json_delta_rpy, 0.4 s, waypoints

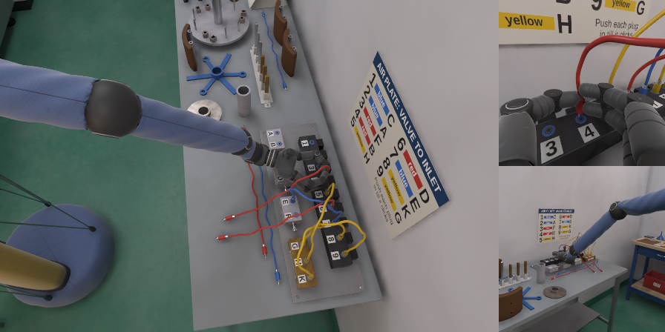R 248 -1311 85, -15 -98 -11, -98 16 -6, 1, tips 0 -15 160, 15 5 161, -15 12 161. Base. Camera -252 -1130 1041, 46 7 -88, 13 -99 -1

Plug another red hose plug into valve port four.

{"arm": {"position": {"x": -0.3, "y": 0.3, "z": -4.2}, "rotation": {"roll": 0.0, "pitch": 0.5, "yaw": 0.0}, "grip": 0.00, "thumb": {"thumb_x": 0.0, "thumb_y": 6.8, "thumb_z": -4.0}, "index": {"index_x": 0.0, "index_y": -4.7, "index_z": -2.8}, "middle": {"middle_x": 0.0, "middle_y": -5.6, "middle_z": -2.8}}, "base": {"forward": 0.0, "left": 0.0, "turn_left": -0.1}}
